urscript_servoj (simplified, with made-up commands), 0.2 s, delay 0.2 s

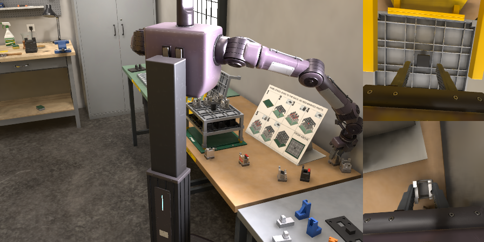R joints 58 67 -118 43 -19 45 -135, 403 -621 46, 24 28 -93, 74 -67 0, 33. L joints 74 40 -118 58 11 19 89, 724 218 186, 66 -57 -49, 65 76 0, 50. Torso joints 925. Base. Camera -1256 -723 906, 79 45 -41, 49 -87 -2
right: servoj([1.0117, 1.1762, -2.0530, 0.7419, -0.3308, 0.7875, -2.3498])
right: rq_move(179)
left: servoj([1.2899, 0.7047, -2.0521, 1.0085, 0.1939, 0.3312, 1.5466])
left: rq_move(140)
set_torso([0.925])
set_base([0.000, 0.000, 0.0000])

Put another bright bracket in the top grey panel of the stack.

right: servoj([1.2464, 1.4247, -2.0365, 1.0829, -0.5349, 0.5746, -2.3125])
right: rq_move(204)
left: servoj([1.2909, 0.7086, -2.0526, 1.0136, 0.1951, 0.3301, 1.5454])
set_base([0.000, 0.000, -0.0001])
